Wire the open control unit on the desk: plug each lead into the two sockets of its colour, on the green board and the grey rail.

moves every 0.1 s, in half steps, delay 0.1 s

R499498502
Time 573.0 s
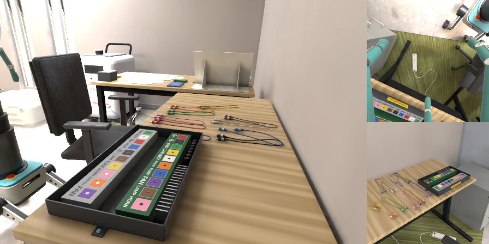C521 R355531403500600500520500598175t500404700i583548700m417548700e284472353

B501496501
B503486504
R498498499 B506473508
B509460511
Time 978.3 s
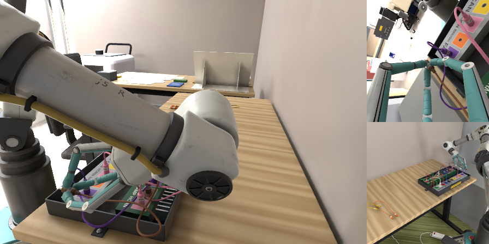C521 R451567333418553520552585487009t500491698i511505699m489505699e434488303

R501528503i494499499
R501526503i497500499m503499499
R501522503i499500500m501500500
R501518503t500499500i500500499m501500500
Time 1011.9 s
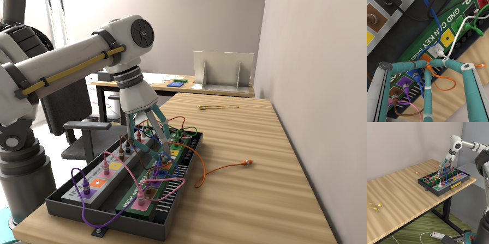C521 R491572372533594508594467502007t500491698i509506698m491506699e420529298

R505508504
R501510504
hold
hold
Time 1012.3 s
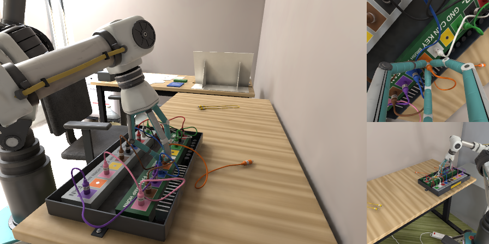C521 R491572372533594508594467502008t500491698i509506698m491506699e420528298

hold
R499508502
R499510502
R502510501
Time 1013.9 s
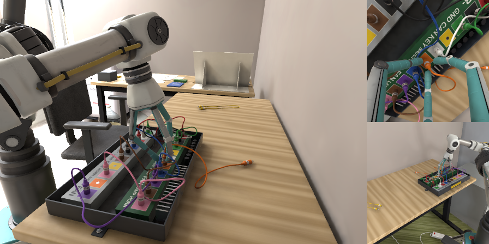C521 R492571372522597506597478502025t500482700i517510700m484510700e428524299

R511482506491502533500i499499500
R505490504493500519500
R503496503
R501500503499500502500
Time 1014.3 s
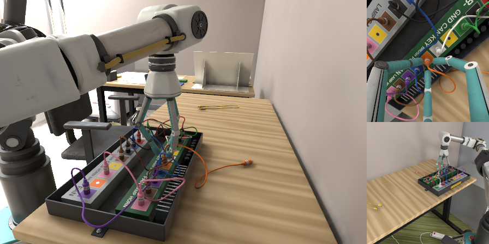C521 R492567372501600500600499502023t500482699i516509699m485509700e442517303

hold
hold
R499504504
Rt500503500i498499500m503498500
Rt500505500i496498500m505497500
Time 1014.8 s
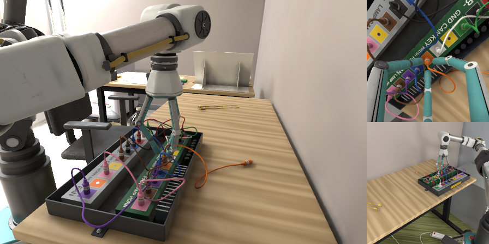C521 R492567372500600500600500502023t500482699i516509699m485509700e443516303

Rt500505500i496498500m505497500
Rt500505500i496498500m505497500
Rt500504500i496498500
Rt500503499i496498499m504498498
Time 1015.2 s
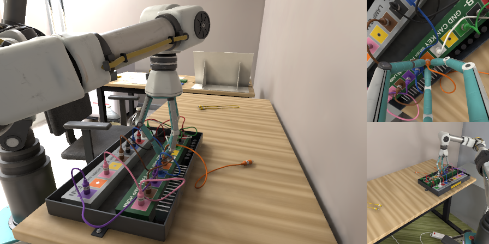C521 R492567372500600500600500502011t500488699i511507699m490505700e443516303

Rt500507498i491495497m509495496
Rt500510496i487492494m514492494
Rt500506498i493495497m509495497
Rt500504499i494496498m507496498
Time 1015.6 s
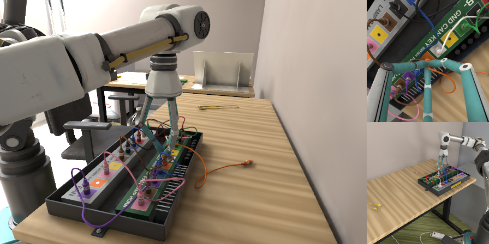C521 R492567372500600500600500502001t500493698i506504698m494503698e443516303

hold
hold
Rt500505498i493496497m508496497
R499506502t500504499i494497498m507496498
R499508502t500503499i495498498m506497498
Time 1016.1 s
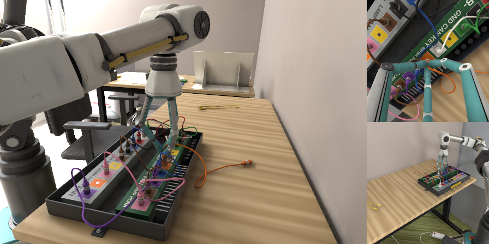C521 R492567372500600500600500502001t500493698i507504699m494503699e443516303

R499510502i496498498m505497498
R499512502t500502500i496498499m504498499
R502514501
R502516501t500505499i494497498m507496498
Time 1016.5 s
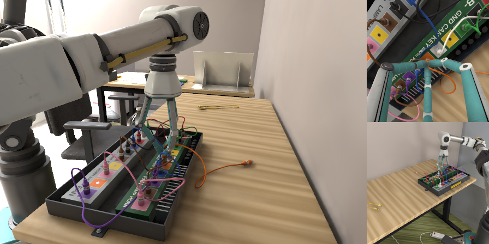C521 R491568372500600500600500502002t500493699i507504699m495503699e443516303

R502518501t500504498i495497498m506497498
R501518503t500503499i496498499m504498499
R499518502i497498499m503498499
R501518503t500505499i494496498m505497498
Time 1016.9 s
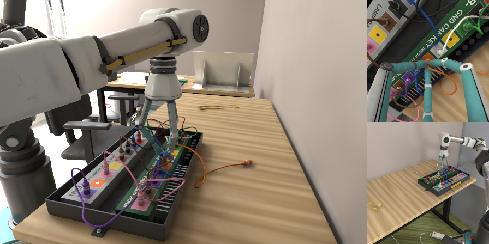C521 R491569372500600500600500502003t500492699i508505699m495503699e442517303

R500518500t500506498i492495497m507496497
R500520500
R500520500t500507498m508495498
R501520503t500509497i489492496m511493496
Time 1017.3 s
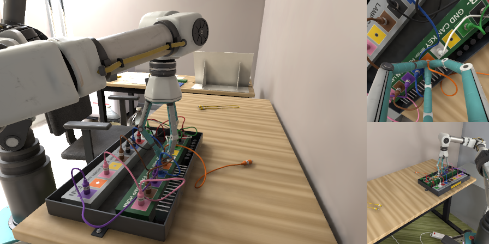C521 R491570372501600500600499502002t500492699i507505699m495503698e442517303

R501522503t500510496i487492495m512492495
R501526503i487491495m513492495
R501528503t500510497
R501530503t500507498i491493497m510494497
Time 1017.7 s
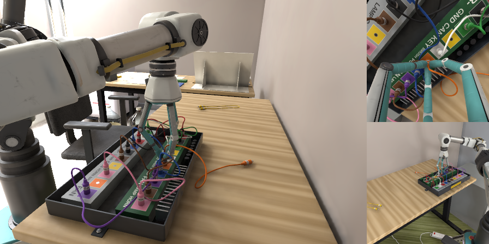C521 R492570372501600500600499502002t500493698i507505698m495503698e442517303

Rt500506499i493494498m508495498
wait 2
R499532502
R499536502
hold
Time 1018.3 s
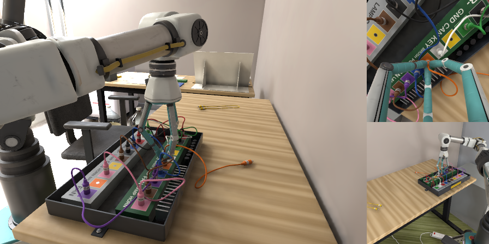C521 R492570372501600500600499502002t500493698i507505698m494504698e442517303

R501532503t500506499i493494498
R501518503t500502499i497496499m504497499
R501504503t500495501i503500501m496502501
R501500503t500491502i508503502m491505502
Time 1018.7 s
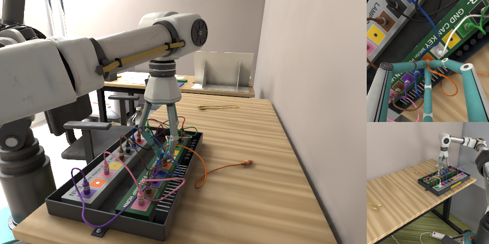C521 R492570372501600500600499502003t500492698i507506698m494504698e442517303

R499498502t500491502i508504502m490506502
R499490502t500494501i507503501
R499480502500502500500t500498500i502501500m498501500
R504464506501508498500
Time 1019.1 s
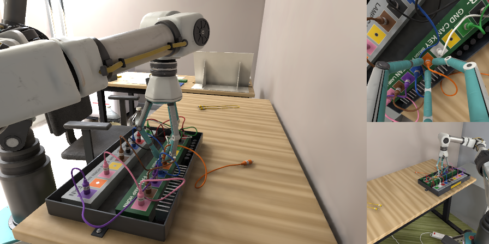C521 R492570372500600500600500502022t500483700i515509700m485509699e442516303

R508450507501516496500
R518442508505532493500e499502502
R526446509508548490500e496506501
R536462513512566485500e488512498
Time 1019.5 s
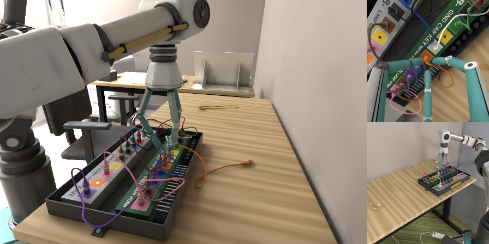C521 R493561373503600502600497492023t500482700i516509700m484509699e444515303

R540482514516578484500
R542500514520584484500
R543512515524584485500
R545516516526584486500
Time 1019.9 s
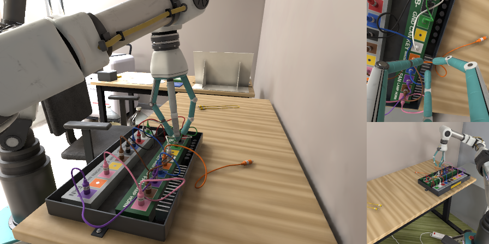C521 R501556375514599507586492449023t500482700i516509700m484509699e443516303

R545516516530584487500e462526487
R545518516534582488500e462528487
R545518516536582489500e462528487
R543518515539580490500e460524488
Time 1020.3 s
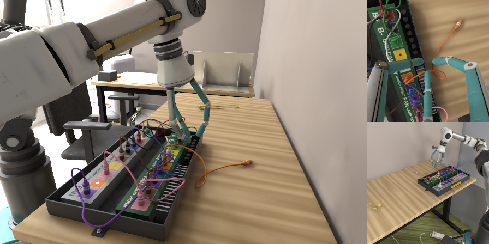C521 R509558378528595514547499412023t500482700i516509700m484509699e440518302

R543518517541580491500e462524489
R543520517544578494500e462526489
R545520516548576496500e463530491
R545518516550574496500
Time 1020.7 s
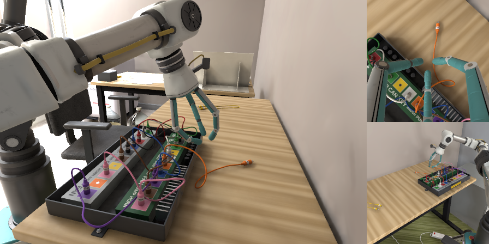C521 R518561380541589520500522402023t500482700i516509700m484509699e436521301

R545520516554572498500
R545528516555570500500
R545536516557568501500e466532494
R542542514554562502500
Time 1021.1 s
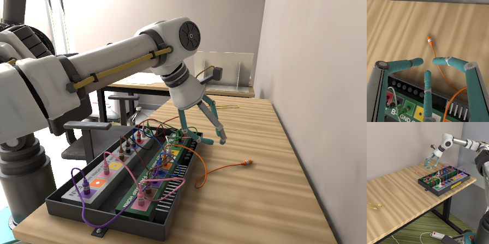C521 R527564383553581526459551424023t500482700i516509700m484509699e433524300

R535544514548552502500
R526540511538538501500
R516530508525526500500
R509518505515514501500
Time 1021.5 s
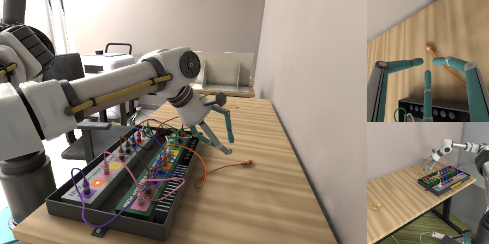C521 R534570386562572530439569461023t500482700i516509700m484509699e431527300

hold
hold
R501504503
hold
hold
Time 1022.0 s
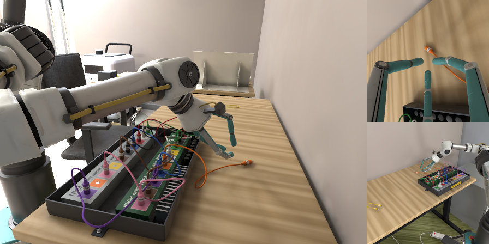C521 R536572386564571531436571469023t500482700i516509700m484509699e430527300

hold
R509506505
R517510506
R533518507
R547524510
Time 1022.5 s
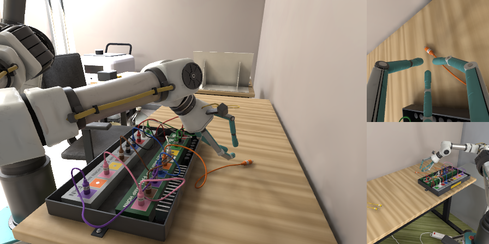C521 R538573386564571531436571469023t500482700i516509700m484509699e431527300

R557530513e535486510
R556536515e535486510
R547536512
R533534509
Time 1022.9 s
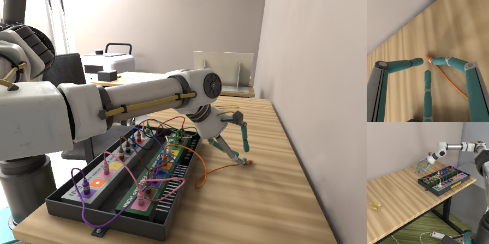C521 R547578388563571531436571469023t500482700i516509700m484509699e440523302

R518526508
R510520508e501490498
R505514504498500499500
R503512503t500504500i497498500m502499500
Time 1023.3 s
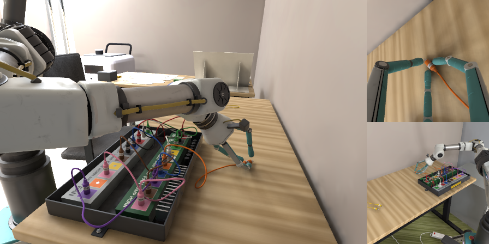C521 R551583389563571531436571469023t500482700i516509700m484509699e444519304

R501510503t500506500i495497500m504498500
R501510503t500506500m504498500
R501510503i496499500m504498501
R501506503t500503499i496499499m503500499
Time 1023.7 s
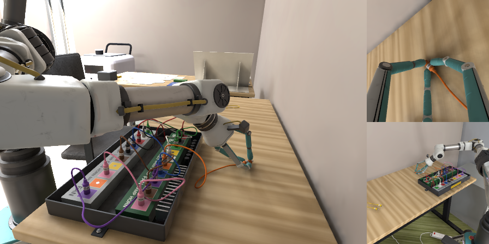C521 R551584389564571531437571469012t500488700i512505700m488506699e445518304

R501502503t500505498i493497498m506498498
R501494503i493498497
R501488504t500505499i492497498m508497498
R499480504t500503499i492497497
R497466508500502500500m509497497
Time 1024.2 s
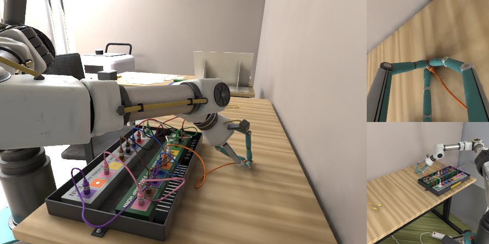C521 R551583389564571531437571469008t500492698i510504699m488505699e445518304

R492448510500504500500t500501500i493498498m506499498
R485428520500508500500i494499498
R476414527498512499500i492499498m508498498
R466406537498516499500i493499498m506499498
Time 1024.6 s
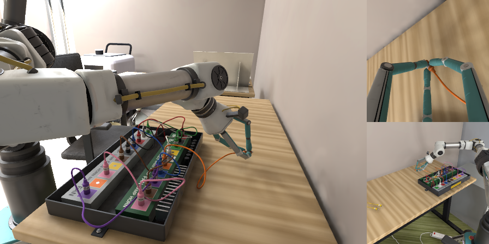C521 R549574390564571529436571470008t500492699i510504699m488505699e444518304

R455408544497522497500t500499500i494500498m505500498
R442424556497526497500i495501499m504500499
R435444566498532495500t500498500i496500499m504500499
R422470577498536493500t500502499i495498498m506498498
